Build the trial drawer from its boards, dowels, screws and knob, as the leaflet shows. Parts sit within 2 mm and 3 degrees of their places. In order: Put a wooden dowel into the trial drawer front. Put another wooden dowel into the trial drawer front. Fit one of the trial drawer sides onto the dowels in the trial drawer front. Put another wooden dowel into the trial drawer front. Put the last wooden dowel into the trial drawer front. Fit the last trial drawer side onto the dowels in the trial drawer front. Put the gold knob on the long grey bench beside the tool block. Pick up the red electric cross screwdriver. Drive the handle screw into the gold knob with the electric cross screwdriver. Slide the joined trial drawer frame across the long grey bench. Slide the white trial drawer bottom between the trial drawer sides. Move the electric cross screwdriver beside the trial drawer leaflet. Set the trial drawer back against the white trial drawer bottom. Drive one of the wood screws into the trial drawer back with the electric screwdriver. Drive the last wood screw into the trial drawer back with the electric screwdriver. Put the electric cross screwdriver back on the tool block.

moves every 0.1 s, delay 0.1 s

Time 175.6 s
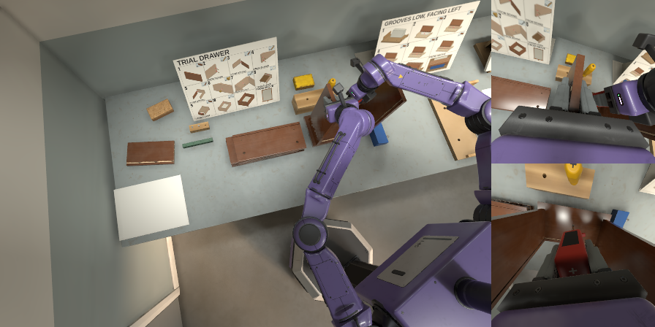C576 R600739370499600500583500555046e674681330 L572718364489570571596489525019e545694248

R501505498
R501505498
R501505498
R500505498
R500504498
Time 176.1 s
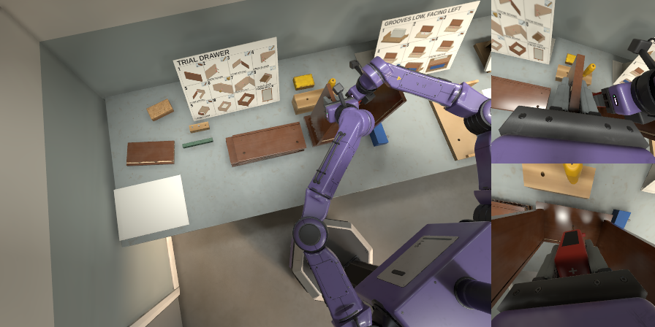C576 R600742370499600500583500555046e675682330 L572718364489570571596489525019e545694248

R500504498
R500503498
R500498498 L500496497
hold
hold
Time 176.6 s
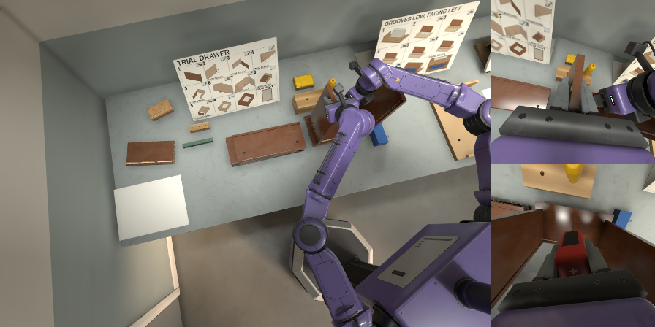C576 R600743370499600500583500555046e675683330 L572718364489569571596489525019e545694248

hold
R501498498
hold
hold
L501497498
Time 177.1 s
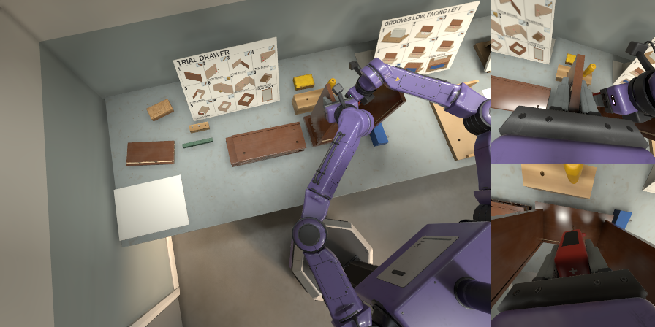C576 R600743370499600500583500555046e675683330 L572718364490570571596489525019e545694248

R500498498500500499500 L501499498
hold
L501499497
hold
hold
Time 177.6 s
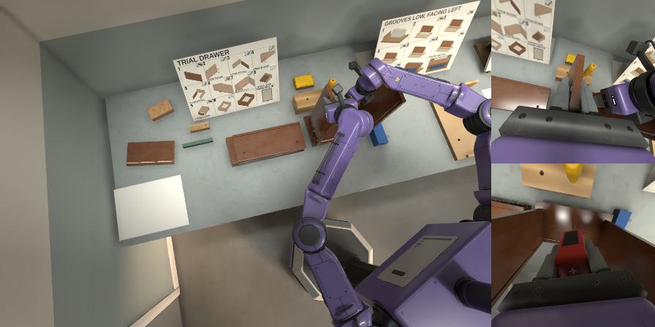C576 R600743370500600500583500555046e674683330 L572718364490570571596488525019e545694248

hold
hold
R501499498
R501502499
R501505499
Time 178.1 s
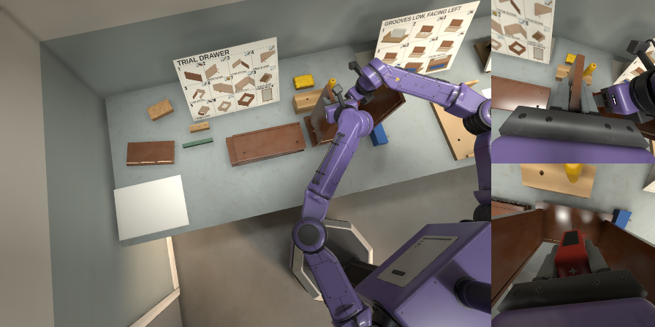C576 R600743370500600500583500555046e674683330 L572719364490570571596488525019e545694248

R501508499
R500510499
L501497499
hold
hold
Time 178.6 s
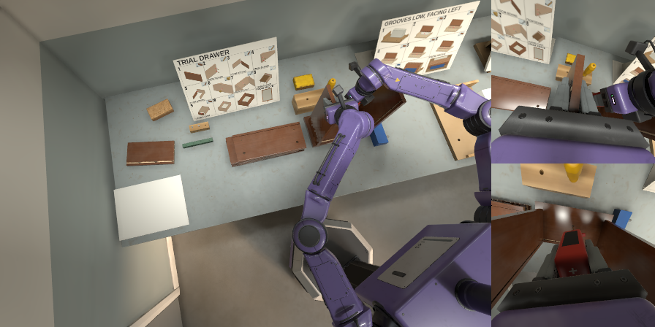C576 R600743370500600501583500555046e674683330 L572718363490569571596489525019e545694248

hold
hold
R501510499
hold
hold
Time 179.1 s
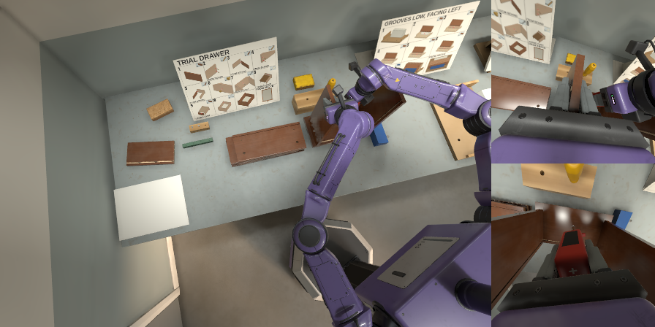C576 R600743370499600501583500555046e674683330 L572718363489569571596489525019e545694248

hold
R502510500
hold
hold
R501510500
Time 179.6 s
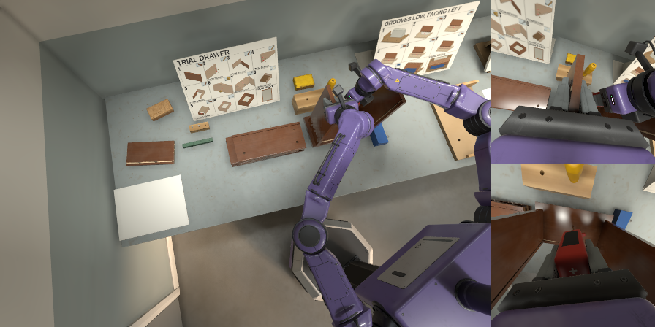C576 R600744370499600501583500555046e674683331 L572718363489569571596489525019e545694248

hold
hold
hold
R501510500
hold
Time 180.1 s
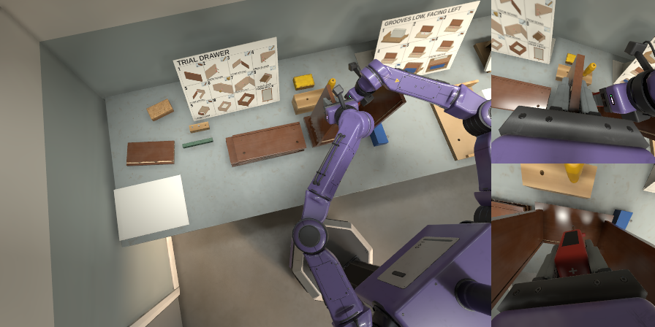C576 R600744370499600501583500555046e674683331 L572718363489569571596489525019e545694248

hold
hold
R501510500
hold
hold
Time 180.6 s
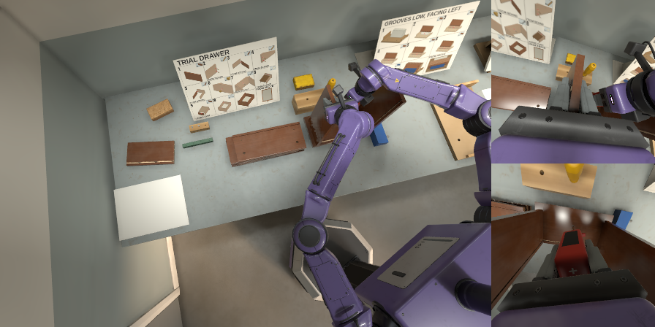C576 R600744370500600501583500555046e674683331 L572718363489569571596489525019e545694248

R501510500
hold
R501510499
hold
hold
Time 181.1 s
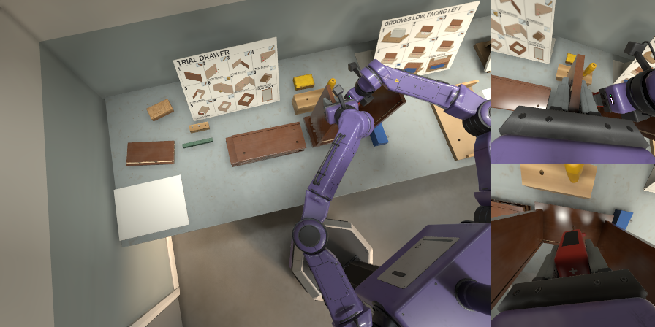C576 R600744370500600501583500555046e674683331 L572718363489570571596489525019e545694248

R502510500
hold
hold
hold
hold
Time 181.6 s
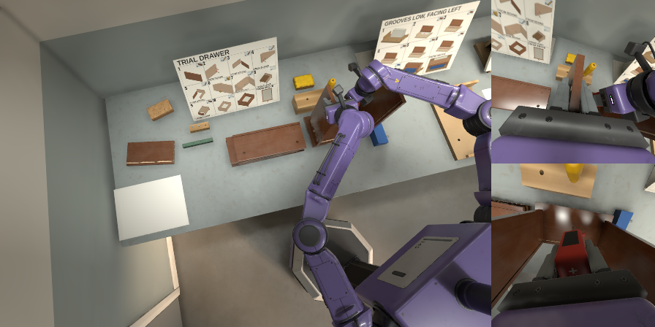C576 R600744370499600501583500555046e674684331 L572719363489570571596489525019e545694248

hold
R501509499
hold
R501509499
hold
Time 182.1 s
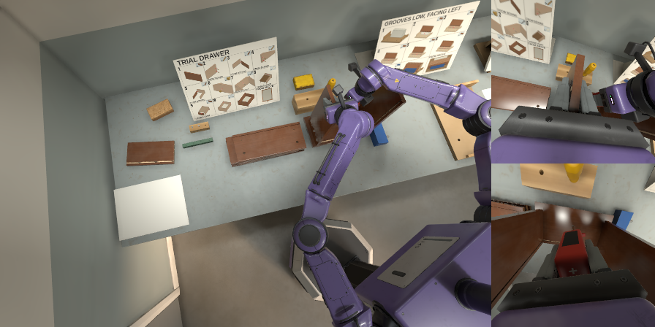C576 R600745370499600501583500556046e674684331 L572719363489570571596489525019e545694248

hold
hold
hold
hold
hold
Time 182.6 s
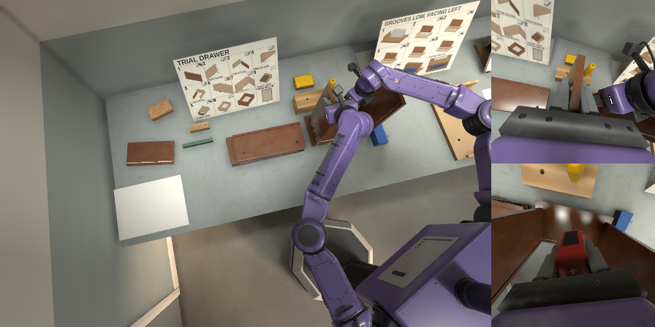C576 R600745370499600501582500557046e674684331 L572719364490569572596488524020e545695248

hold
hold
hold
hold
R501510499
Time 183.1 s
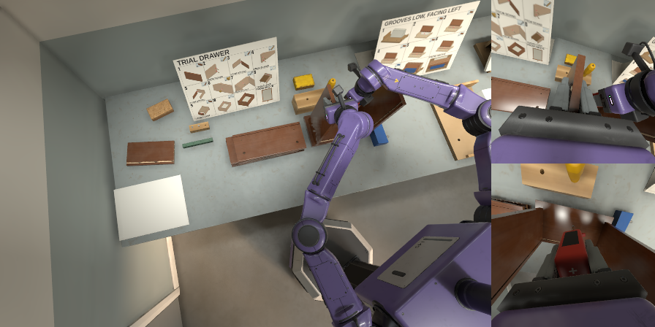C576 R600745370499600500582500557046e674684331 L572719364490569572596488524020e545695248

hold
R501509499
hold
hold
hold
